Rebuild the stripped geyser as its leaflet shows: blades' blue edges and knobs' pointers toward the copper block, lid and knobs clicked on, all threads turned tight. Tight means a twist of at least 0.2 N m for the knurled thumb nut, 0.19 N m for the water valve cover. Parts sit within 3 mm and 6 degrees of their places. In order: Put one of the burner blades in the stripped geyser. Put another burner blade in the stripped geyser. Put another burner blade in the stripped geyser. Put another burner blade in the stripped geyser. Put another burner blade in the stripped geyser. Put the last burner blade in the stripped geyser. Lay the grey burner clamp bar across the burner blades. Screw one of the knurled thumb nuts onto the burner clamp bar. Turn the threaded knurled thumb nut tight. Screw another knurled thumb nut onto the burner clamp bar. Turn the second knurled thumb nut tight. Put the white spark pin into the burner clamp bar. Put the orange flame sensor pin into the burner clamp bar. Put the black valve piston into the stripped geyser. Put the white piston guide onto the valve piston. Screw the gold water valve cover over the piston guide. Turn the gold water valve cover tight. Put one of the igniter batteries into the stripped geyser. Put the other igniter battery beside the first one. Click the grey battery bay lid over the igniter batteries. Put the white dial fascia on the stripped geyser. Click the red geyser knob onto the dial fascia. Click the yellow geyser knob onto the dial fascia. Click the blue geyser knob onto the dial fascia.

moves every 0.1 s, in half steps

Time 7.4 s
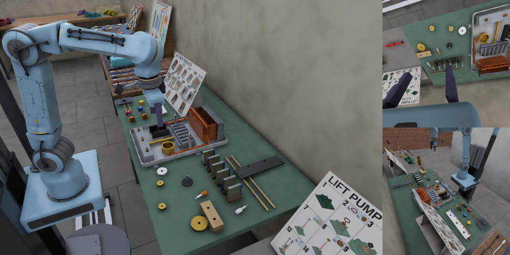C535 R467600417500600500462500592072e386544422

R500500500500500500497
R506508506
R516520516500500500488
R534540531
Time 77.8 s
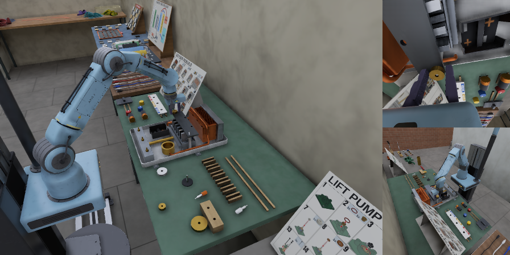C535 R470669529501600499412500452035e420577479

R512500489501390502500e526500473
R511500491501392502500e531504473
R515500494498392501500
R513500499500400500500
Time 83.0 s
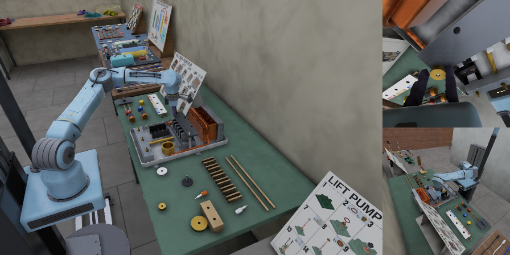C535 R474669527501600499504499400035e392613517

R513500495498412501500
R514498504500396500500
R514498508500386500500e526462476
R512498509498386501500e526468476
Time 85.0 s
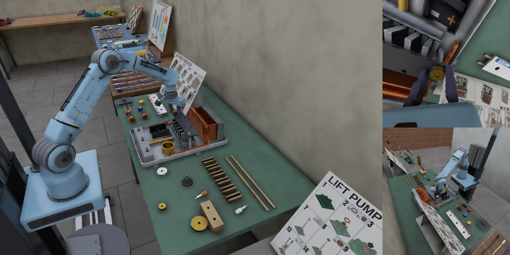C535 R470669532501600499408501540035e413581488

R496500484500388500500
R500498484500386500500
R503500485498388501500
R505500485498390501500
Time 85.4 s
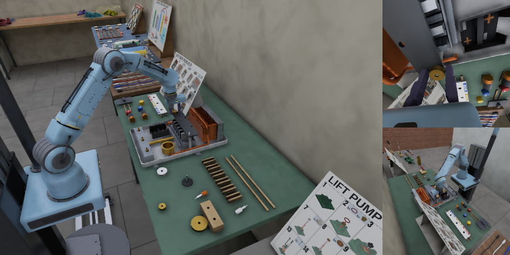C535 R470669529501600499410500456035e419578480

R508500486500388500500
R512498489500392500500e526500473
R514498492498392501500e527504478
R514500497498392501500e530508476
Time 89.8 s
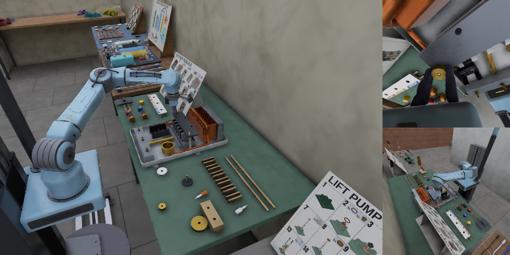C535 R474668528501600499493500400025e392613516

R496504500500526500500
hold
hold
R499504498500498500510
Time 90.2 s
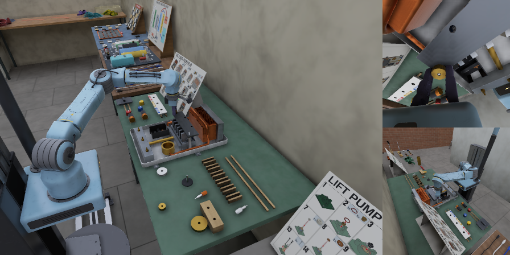C535 R473668528501600499487500401025e392614517

hold
hold
hold
R502500499500492500500
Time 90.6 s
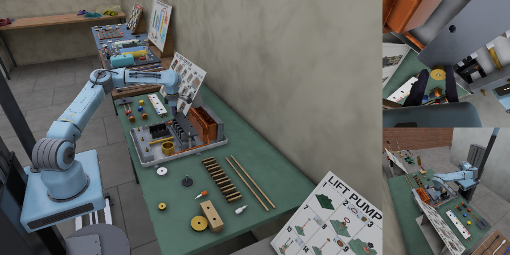C535 R473669528501600499488500401035e392614517

R504500495498464501500
R508500493498432501500
R512500498500406500500
R514500504500392500500
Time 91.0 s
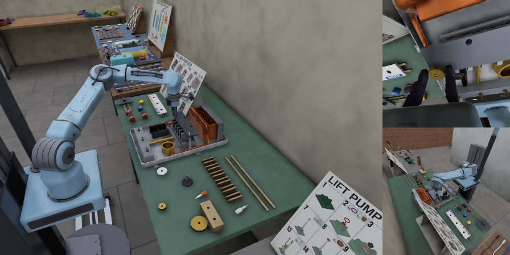C535 R475669527501600499543499410035e394608514

R514498508500386500500
R511498512498388501500
R508498514498388501500e526468476
R504500516499386503500e524474477
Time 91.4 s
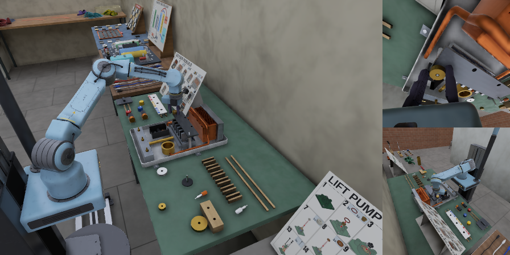C535 R477669530501600499597499474035e400600509

R502500515501386502500e524474477
R500498516500388500500
R496498516500388500500
R492500514498388501500
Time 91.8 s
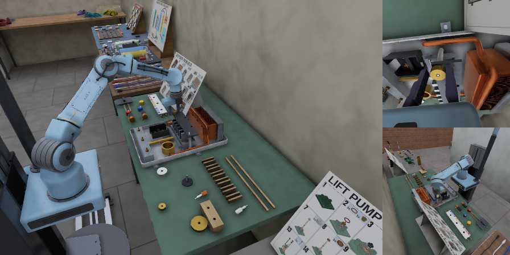C535 R477669533501600499582500557035e405594503

R490500510498388501500
R487500510498386501500
R485500506498386501500
R483498503500388500500
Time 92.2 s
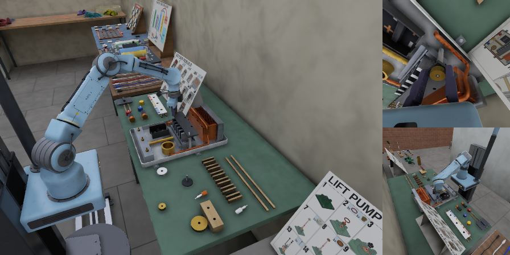C535 R474669535501600499510501599035e408588498

R485498497500388500500e510474473
R485500495498386501500e513478474
R487500494498386501500e516478472
R490500490500388500500
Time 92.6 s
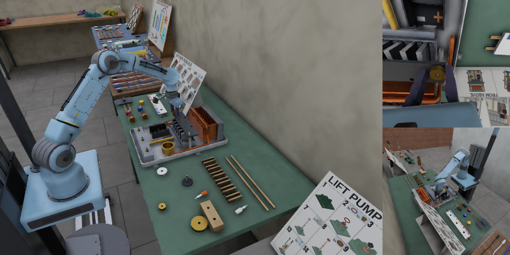C535 R471669534501600499431501572035e411583491

R490500487500388500500
R492500486498386501500
R496498484498388501500
R500498484500388500500
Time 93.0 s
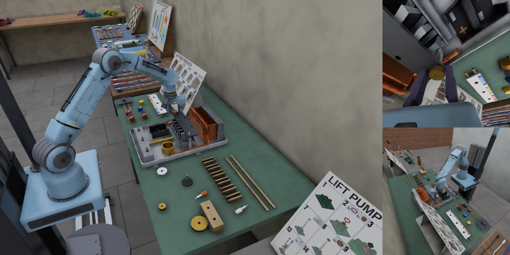C535 R470669531501600499400501494035e417579484

R504500484500386500500
R507500484498388501500
R509500488498392501500e526500473
R510498490500392500500e526502473
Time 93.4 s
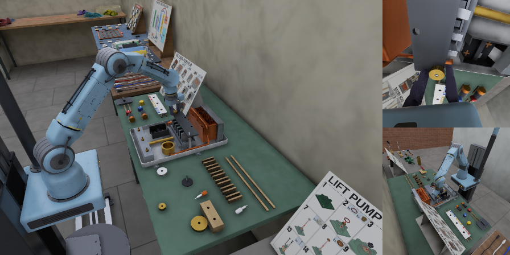C535 R471669528501600499438500421035e423577476

R512500493500392500500e529504474
R515500494501392502500e532508475
R514500501499404503500
R510500506498418501500
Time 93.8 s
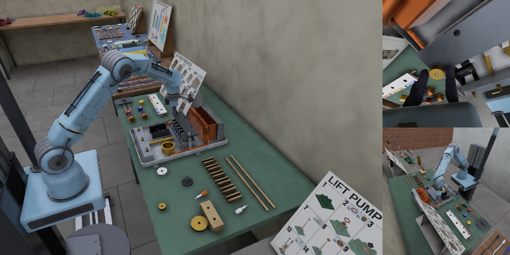C535 R474669527501600499511499401035e429579471

R506500506500452500500
R501500502500484500500
hold
hold
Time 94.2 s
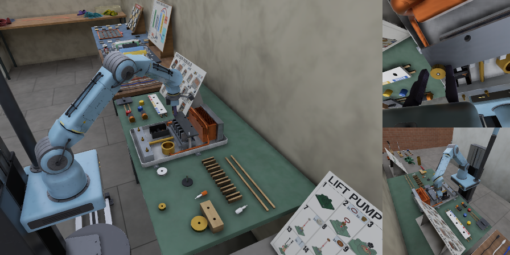C535 R474669528501600499525499403035e431580471

R498500501502534499465
R494500501502570499500
R489500501500592500500
R488500502500602500500
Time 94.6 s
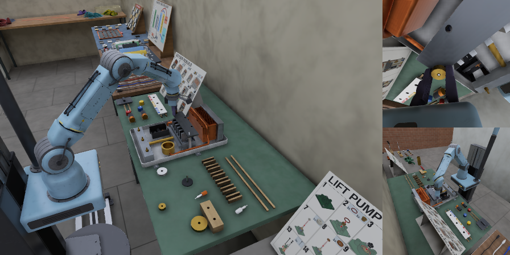C535 R473669528501600499472499404026e428579473

R489500504500608500500
R491502508500614500500
R493502508502612499500
R494502510502612499500e467502535
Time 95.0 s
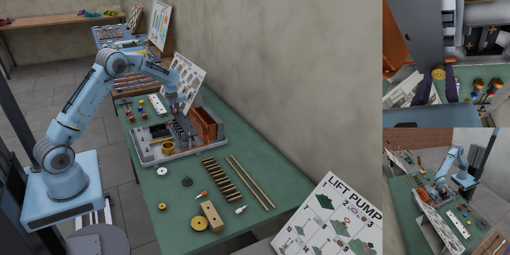C535 R471669530500600499409500458026e422578478

R497502511499614498500
R500502512499616498500
R503502510502614499500
R505502509502612499500
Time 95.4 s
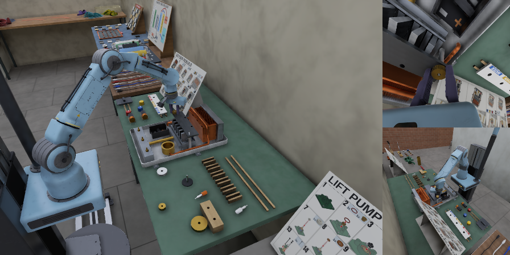C535 R471669532501600500410501543026e415580486

R507502508499612498500
R507502505499612498500
R511502503500612500500e476522534
R512502500500616500500
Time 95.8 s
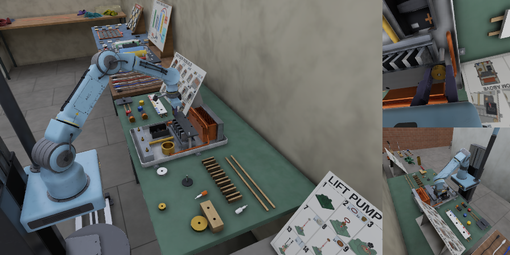C535 R473669534501600500473501596026e410584493

R511502499500614500500
R510502494500614500500
R509502492500614500500
R508502491500614500500
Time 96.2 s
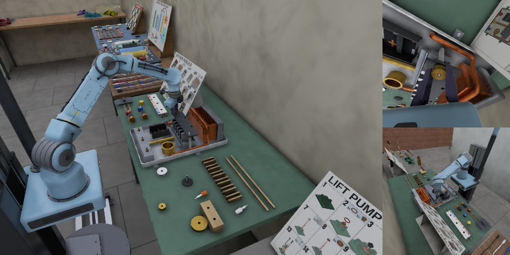C535 R476669534501600499556500583025e407589499

R506504487500616500500e480528530
R504504486500614500500e477530529
R501504486502616499500e476528527
R498504485502614499500e476530527
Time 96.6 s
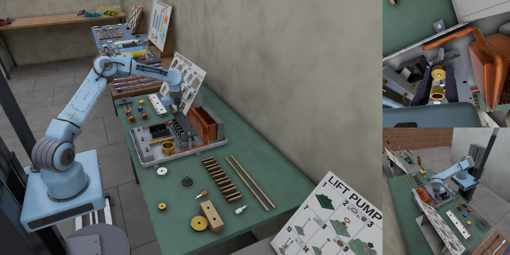C535 R477669531501600499599499511025e403595505

R496504484500614500500
R494504485500614500500
R490504487500614500500
R489504488500612500500
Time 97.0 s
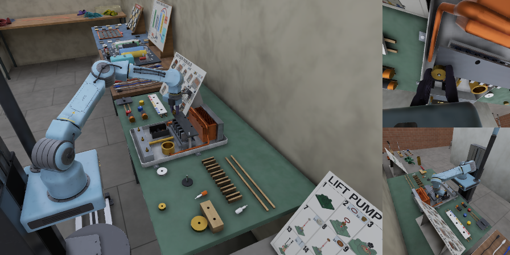C535 R476669529501600499572499431025e398602511

R488504491499612498500
R486504492499610498500e475548528
R486504496500600500500e475550526
R488504500500584500500e483542519
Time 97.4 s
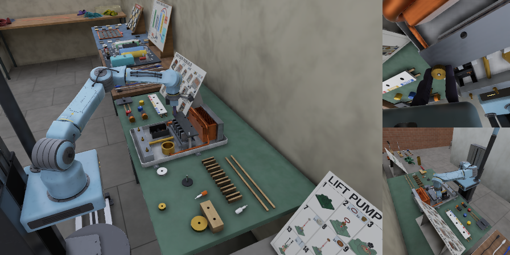C535 R474669528501600499503499400025e393611516

R493504499500552500500
hold
R499504498498504501500
hold
R499504498498502501500
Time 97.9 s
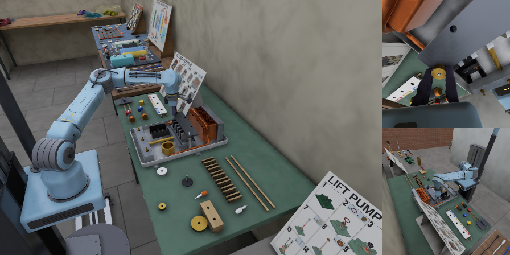C535 R473669528501600500488500401025e392614517

R497504499498510501500
R497504499498518501500
R497504499500520500500
R497506499500520500500
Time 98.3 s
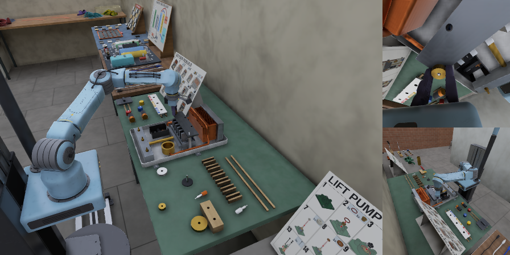C535 R473669528501600500479500402025e391615518

R499504498498516501500
hold
hold
R499504498500502500511
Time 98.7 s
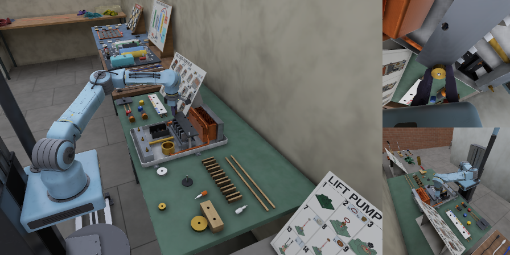C535 R473669528501600499473500404025e391616518

hold
R500504500
hold
R502498499
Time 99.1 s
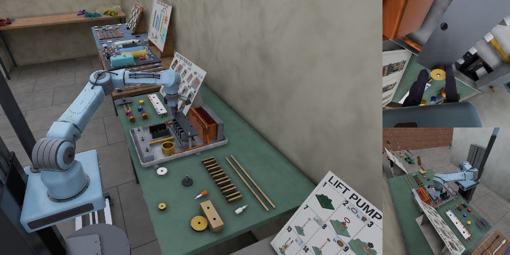C535 R473669528501600499472500404036e391617518

R501482493500496500500
R497462483500490500500
R495462459498462501500
R497474437498430501500
